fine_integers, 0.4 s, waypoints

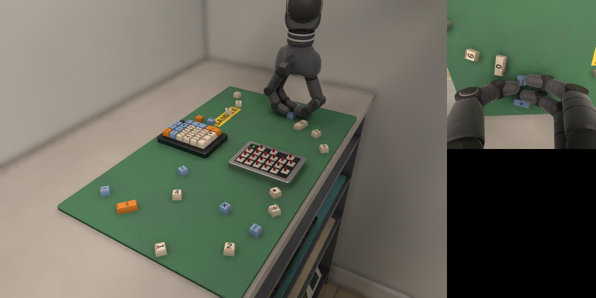R 832 -304 18, 0 0 -100, 92 38 0, 5, tips 0 -15 159, 15 16 161, -15 9 159. Base. Camera 194 257 458, 73 -41 -55, -49 -87 -1
83155,-30404,1822,-17467,-26071,30,456,0,-1504,15886,1517,1554,16121,-1517,850,15875,0,0,0

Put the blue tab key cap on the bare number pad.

83107,-30450,5669,-17466,-26068,35,0,0,-1002,15597,1517,854,15721,-1517,697,15804,-1,15,1
